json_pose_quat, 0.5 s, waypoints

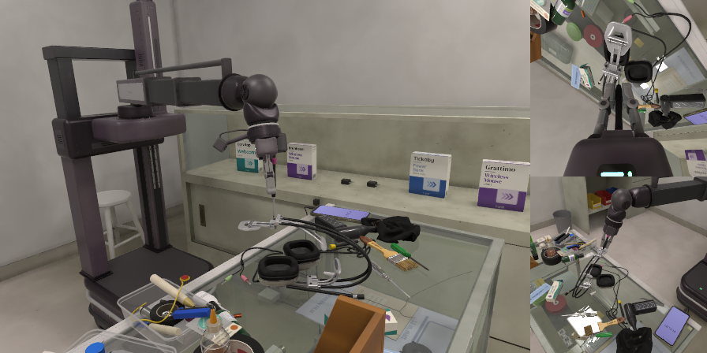R 1013 -309 187, 25 -17 -95, -65 70 -29, 9. Camera 1438 -846 396, -61 75 -26, 78 63 -3
{"arm": {"position": [1.013, -0.309, 0.187], "rotation": [0.087, -0.364, 0.919, -0.125], "gripper": 0.009}}

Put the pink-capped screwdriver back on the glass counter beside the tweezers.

{"arm": {"position": [1.012, -0.306, 0.190], "rotation": [0.080, -0.421, 0.891, -0.149], "gripper": 0.000}}
